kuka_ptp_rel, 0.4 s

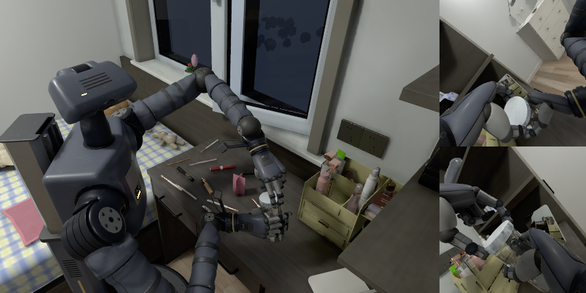R joints 37 25 -74 113 126 87 -23, 557 -52 175, 91 42 -6, 42 -86 29, 36, tips 16 22 125, 20 82 128, 4 63 125, -12 73 121, -28 82 110. L joints 109 30 -106 104 103 -28 -9, 521 -52 242, 22 -21 -95, -19 95 -26, 60, tips 17 -9 124, 24 -83 125, 7 -83 125, -10 -43 56, -22 -42 51. Torso joints 605. Base. Camera 302 -675 880, 8 81 -57, 99 -10 0

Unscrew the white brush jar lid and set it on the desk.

R: PTP_REL {A1 -0.51, A2 -3.70, A3 0.57, A4 -2.60, A5 -2.56, A6 4.99, A7 -0.69}
R: GRIP(20.1)
R: SET_thumb({thumb_x -1.5, thumb_y 0.1, thumb_z -0.1})
R: SET_ring({ring_x 0.0, ring_y -1.2, ring_z -0.5})
L: PTP_REL {A1 0.80, A2 0.14, A3 -0.02, A4 6.86, A5 -34.35, A6 -5.25, A7 51.12}
L: GRIP(44.7)
SET_torso({t1 -1.3})
